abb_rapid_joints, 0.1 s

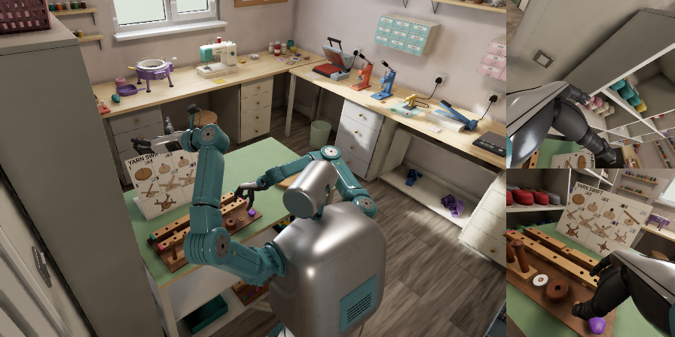R joints 116 23 -95 111 64 -57 94, 524 61 113, -10 41 -91, 97 23 0, 44, tips 15 7 124, 15 87 126, 6 43 74. L joints 24 139 42 90 -97 87 -22, 476 414 630, 100 5 -7, 7 -94 34, 96, tips 15 12 123, 21 -106 124, 4 -106 125. Torso joints 156. Base. Camera -365 627 1120, 65 -46 -60, -55 -83 3
T_ROB_R: MoveAbsJ [116.2,23.1,-95.1,111.0,63.5,-57.1,93.8], vmax, fine, tool0;
T_ROB_R: g_MoveTo 43.6;
T_ROB_R: Set_thumb [15.0,6.6,124.4];
T_ROB_R: Set_index [15.3,87.1,125.5];
T_ROB_R: Set_middle [6.3,43.2,74.3];
T_ROB_L: MoveAbsJ [24.2,138.8,42.4,90.2,-97.2,86.8,-21.7], vmax, fine, tool0;
T_ROB_L: g_MoveTo 96.0;
T_ROB_L: Set_thumb [15.1,12.0,123.1];
T_ROB_L: Set_index [21.2,-105.6,124.3];
T_ROB_L: Set_middle [4.1,-106.2,125.3];
Set_torso [156.5];
Set_base [0.0,0.0,0.0];

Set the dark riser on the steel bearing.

T_ROB_R: MoveAbsJ [113.9,17.2,-95.8,107.7,59.7,-57.4,96.8], vmax, fine, tool0;
T_ROB_R: g_MoveTo 43.9;
T_ROB_R: Set_thumb [15.1,6.2,124.4];
T_ROB_R: Set_index [15.3,86.9,125.5];
T_ROB_R: Set_middle [6.4,43.2,74.5];
T_ROB_L: MoveAbsJ [24.1,138.8,42.4,90.3,-97.2,86.7,-21.6], vmax, fine, tool0;
